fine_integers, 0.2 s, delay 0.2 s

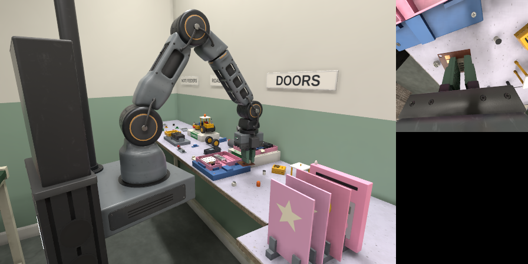R 436 -110 81, 0 0 -100, 94 -35 0, 12. Base. Camera -227 -613 385, 62 75 -23, 77 -64 -2
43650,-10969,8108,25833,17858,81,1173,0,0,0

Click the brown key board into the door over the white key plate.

42436,-187,9401,25052,18928,103,669,-1,0,-3
